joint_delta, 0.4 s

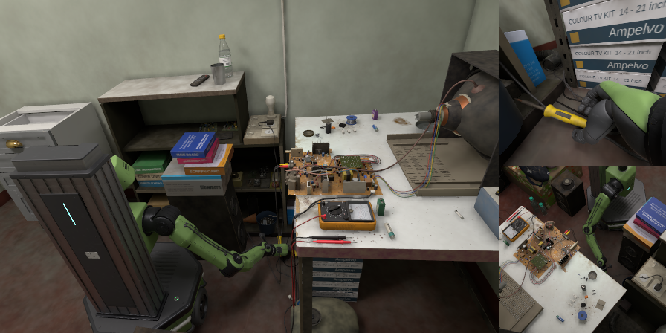R joints -10 44 63 -21 120, 421 -598 25, 64 10 -77, 11 -99 -4, 39, tips 15 20 124, 24 74 125, 6 74 125, -10 40 66. Torso joints 21. Camera -803 -710 1380, 83 16 -53, 12 -99 -10

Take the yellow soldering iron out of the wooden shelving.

R581472512324375490t500505499i500497500m500497499r500500499
